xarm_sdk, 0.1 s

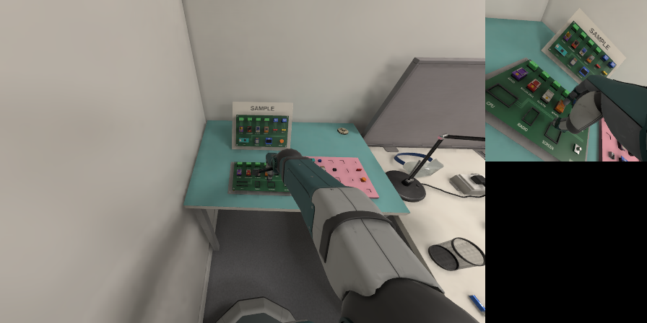R 100 646 51, -4 1 -100, 15 99 0, 20, tips 15 22 124, 15 72 125, 6 43 74. Base. Head 83 49. Camera -51 250 605, 7 65 -76, 99 -11 0
arm.set_servo_cartesian([100.1, 646.5, 51.2, 179.8, -2.6, 171.5])
arm.set_gripper_position(180)
arm.move_thumb(15.3, 22.3, 124.4)
arm.move_index(15.0, 72.1, 125.2)
arm.move_middle(6.1, 43.3, 73.6)
base.move(0.0, 0.0, 0.0)
head.move(83.4, 49.3)

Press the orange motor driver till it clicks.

arm.set_servo_cartesian([100.0, 646.1, 50.0, 179.8, -2.5, 171.5])
arm.set_gripper_position(181)
arm.move_thumb(15.4, 22.4, 124.4)
arm.move_index(14.7, 71.9, 125.2)
arm.move_middle(5.8, 43.6, 73.5)
base.move(-0.3, 0.0, 0.0)
head.move(83.5, 49.4)
